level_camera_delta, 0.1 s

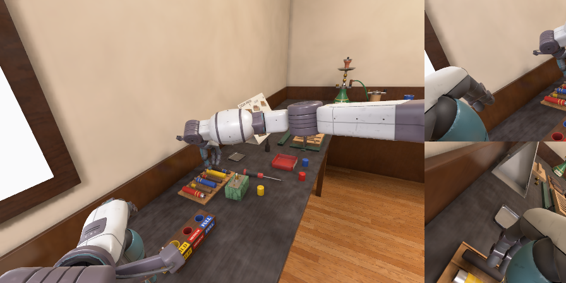R -49 523 910, 6 100 -4, 57 0 82, 29, tips 21 33 153, 34 82 154, 9 83 154. L -181 328 289, 1 89 46, 48 40 -78, 119, tips 22 14 152, 30 -130 154, 6 -130 154. Base. Camera 592, -4 40 92, 100 10 0

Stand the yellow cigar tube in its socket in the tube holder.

R490509502499500500500t500500500i500501500m500500500 L500500500 B500500500
